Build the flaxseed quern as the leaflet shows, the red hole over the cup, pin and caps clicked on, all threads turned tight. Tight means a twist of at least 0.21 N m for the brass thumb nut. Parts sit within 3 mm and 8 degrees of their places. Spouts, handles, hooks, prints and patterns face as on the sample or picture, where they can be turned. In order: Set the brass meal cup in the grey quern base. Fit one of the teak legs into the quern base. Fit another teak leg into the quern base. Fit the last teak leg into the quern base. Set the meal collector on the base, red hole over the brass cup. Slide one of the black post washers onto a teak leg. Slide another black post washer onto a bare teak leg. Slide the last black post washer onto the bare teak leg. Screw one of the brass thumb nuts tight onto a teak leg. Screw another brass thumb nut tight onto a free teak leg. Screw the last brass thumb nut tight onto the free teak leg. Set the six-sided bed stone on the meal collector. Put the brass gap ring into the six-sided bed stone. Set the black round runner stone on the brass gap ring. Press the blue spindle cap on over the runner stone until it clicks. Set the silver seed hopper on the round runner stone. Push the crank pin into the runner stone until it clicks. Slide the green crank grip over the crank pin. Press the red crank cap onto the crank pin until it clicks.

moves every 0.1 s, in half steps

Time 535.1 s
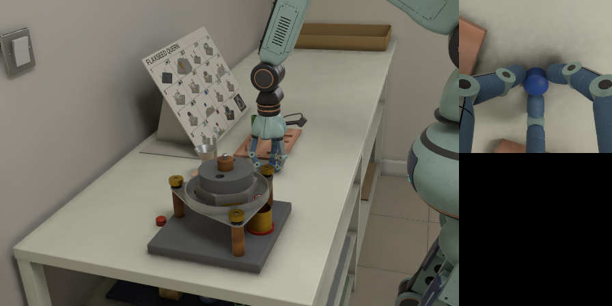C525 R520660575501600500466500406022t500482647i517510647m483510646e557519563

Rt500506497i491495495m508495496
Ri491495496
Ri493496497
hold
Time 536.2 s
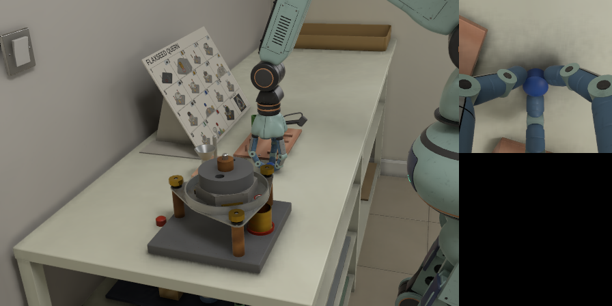C525 R520659575501600500466500406020t500482646i515509646m484509645e557518563

R501474498
R500480500
R500490500
R500496500i494495497
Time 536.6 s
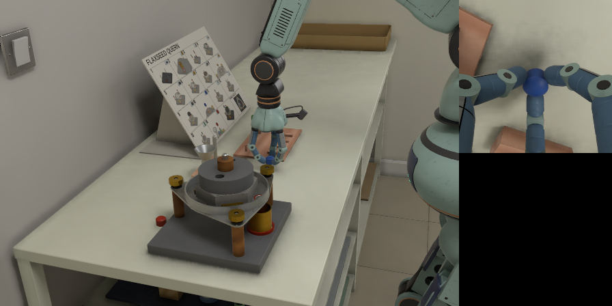C525 R520654575500600500466500406020t500482646i515509646m484509645e560515562

hold
hold
R483482465
R467462431
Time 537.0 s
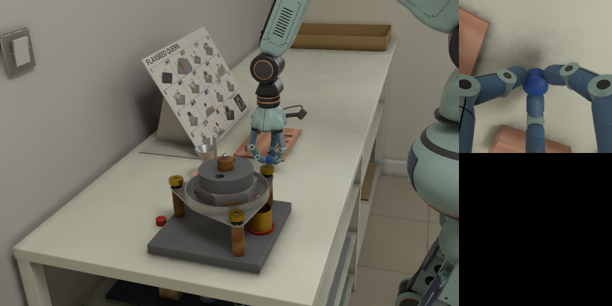C525 R520654574501600500466500406020t500482646i516508646m485509645e560514560

R464452418502500501500
R464448420
R467446424
R469442425
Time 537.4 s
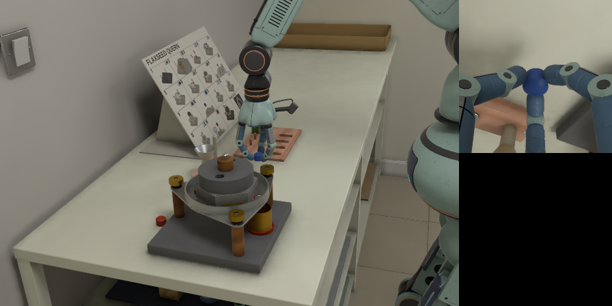C525 R511641555500600501466501406020t500482646i516508646m485509645e562508548

R470440423501498503500
R470442426
R470442426
R470442426500500500500
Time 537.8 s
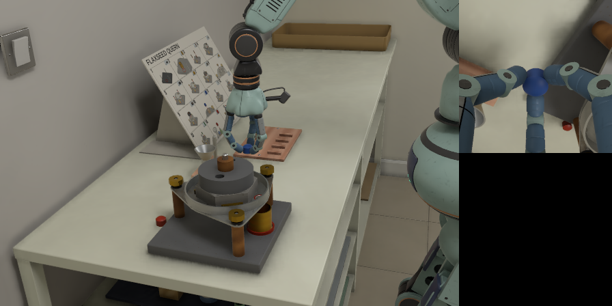C525 R504628538499600502467501406020t500482646i516508646m485509645e566503539

R471442424
R471442424
R470444423500500500500
R469448421
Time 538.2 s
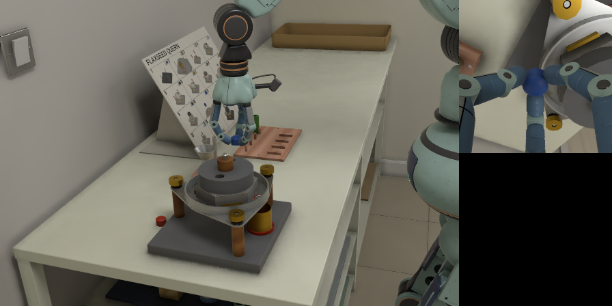C525 R498615522499600503467502406020t500482646i516508646m485509645e568501531

R468454418502500501500
R469464421
R474484432499498502500
R480502450
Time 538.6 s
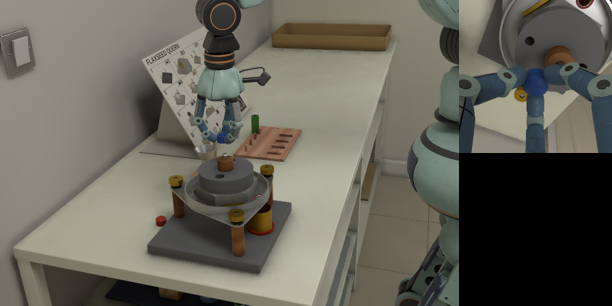C525 R492608505498600504467503406020t500482646i516508646m485509645e567503524

R489506475
hold
hold
hold
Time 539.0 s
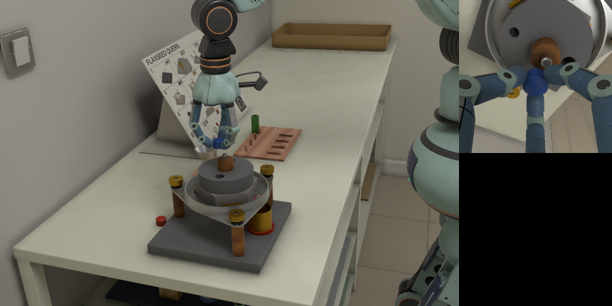C525 R490609502498600503468502405020t500482646i516508646m485509645e565505522

hold
hold
R516506493
R528510486503500499500i494497498
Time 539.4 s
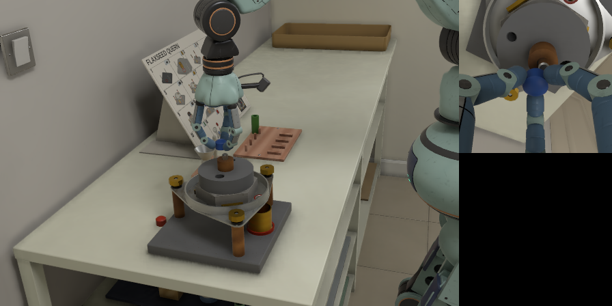C525 R492610501498600503467502405020t500482646i516508646m485509645e566504522

R519512487
R501512494
R494512499
R496512500
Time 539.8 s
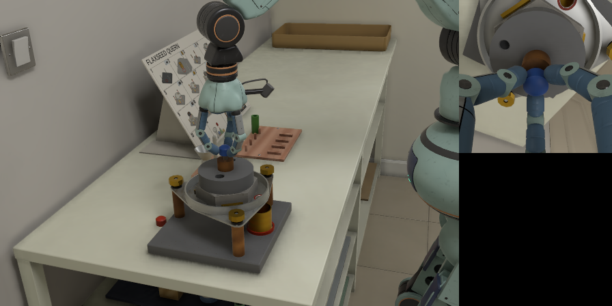C525 R493612499498600504467504405020t500482646i516508646m485509645e566504521

R498512499
R500512500
hold
hold
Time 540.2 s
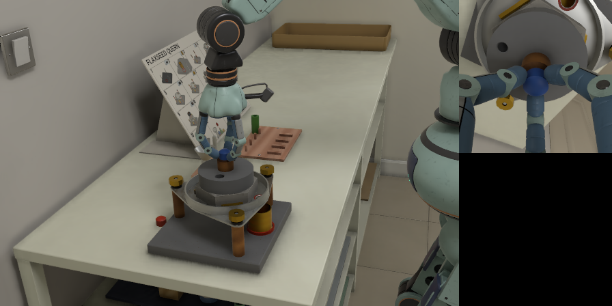C525 R493614499498600504468503405020t500482646i516508646m485509645e565505520

hold
Rt500503499i497498499m503498499
Rt500500499i499500500m501500500
Rt500498500i502501500m498501500
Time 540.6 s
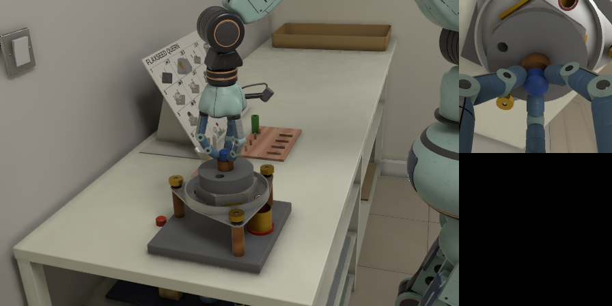C525 R493614499498600504468503405021t500481646i517509647m484509646e565505520

Rt500496500i504502500m496502500
Rt500494500i506504500m494503500
Rt500494500
hold
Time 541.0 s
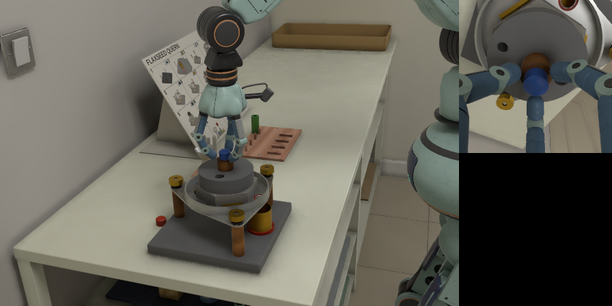C525 R493614499498600504468503405034t500475646i522512647m479512646e565505520

Rt500498501i501501500m498501501
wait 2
R501492498
R502476497
R502472497t500512500i490494500m511494500
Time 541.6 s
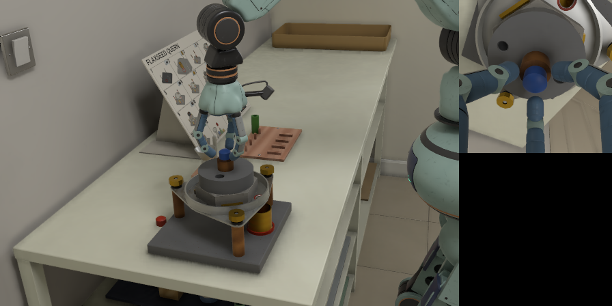C525 R493612499498600504468503405036t500474647i523513647m477513647e566504521

Rt500513500
R500498500t500513500i489494500m511494500
Rt500505498i494497497m506497497
Rt500514493i482490490m518490489
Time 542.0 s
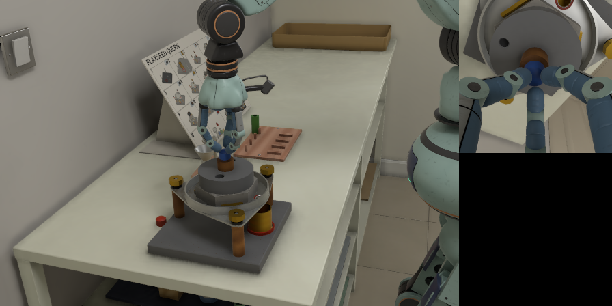C525 R493610499498600504468503405012t500487647i513507647m488507647e567504521

Rt500505498i495497497m506497497
Rt500512495i486492492m514492492
Rt500505498i494497497m507496497
Rt500497502i502502503m497502503
Rt500499500i501501501m499500501
Rt500497501i502501502m497501502
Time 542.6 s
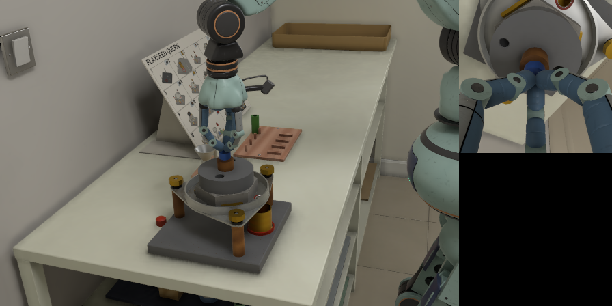C525 R493610499498600504468503405002t500491646i508505645m493504645e567504521

Rt500499501
R500504500
R500514500
R500524500m498501502
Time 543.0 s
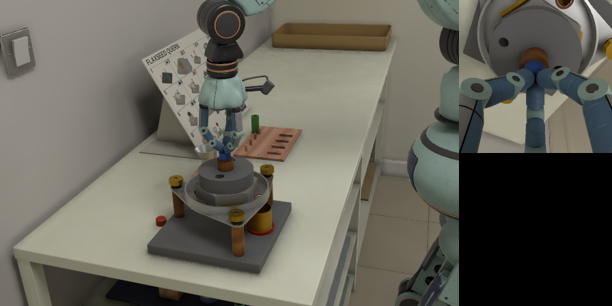C525 R493610499497600504468503405003t500490647i509505646m493504645e567504521

R502532501m497502503
R502538501i500500501m496502503
R499540502m496503504
R499542502i500501501m495503504
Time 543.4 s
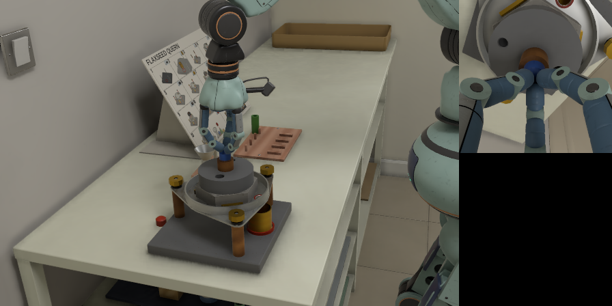C525 R493611499497600504467503405003t500489647i509505646m493504644e566504520

Rm495504505
hold
Rt500503499i497499499m499501502
Rt500505497i494497497m503499499
R499530502t500504498i496498498m501500500
R500506500t500496500i502502500m495503502
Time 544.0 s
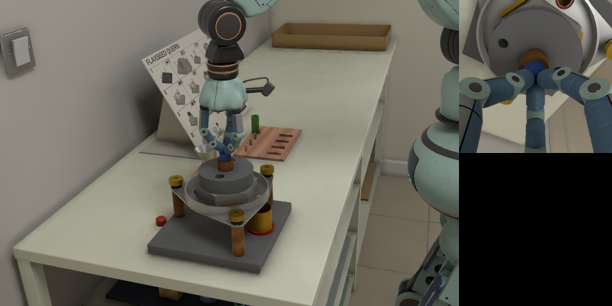C525 R493611499497600504467503405002t500490646i509505645m494503643e566504520

R500494500t500487501i511506501m486508503
R500494500t500484501i514508501m484510503
R501500503m487508502
R499512502m493504501
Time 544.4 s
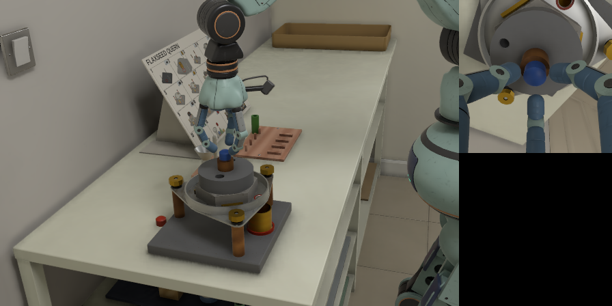C525 R493610499498600504468503405034t500475647i521512646m479513646e567504521

R499520502
R500522500m499500500
R500516500
R500508500
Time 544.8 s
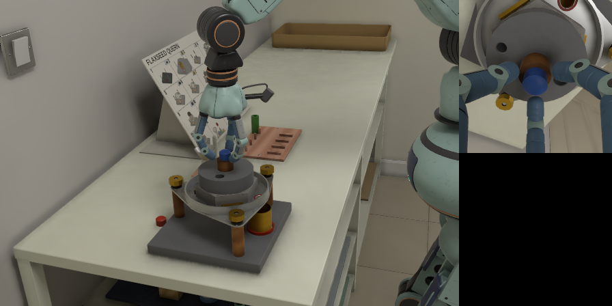C525 R493614499498600504468503405036t500474647i523513646m477513647e565505520

hold
Rt500506500i496498500m505497500
Rt500511500i491495500m510495500
Ri491495500m509495500
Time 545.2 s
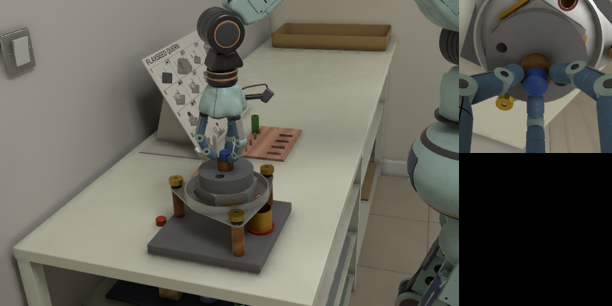C525 R493614499498600504468503405024t500481647i518511646m483510647e565506520

Rt500503499i496497499m505497498
Rt500505497i494496497m507496496
Rt500507496i491495495m510494494
Ri492495495m509494495
Rt500509496i491495495m510494495
